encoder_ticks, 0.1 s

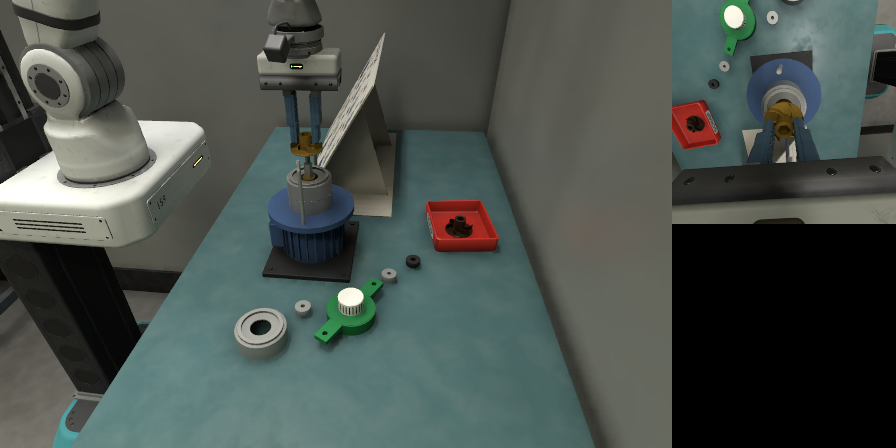R joints 3 8 129 -1 43 -93, 434 -20 227, 0 -1 -100, -100 -1 0, 22. Torso joints 496. Base. Camera 581 -628 491, -14 81 -57, 99 15 -3
2081,2143,3515,2042,2534,989,22,496,0,0,2048

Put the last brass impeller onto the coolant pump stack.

2081,2145,3515,2043,2532,988,0,496,0,0,2048
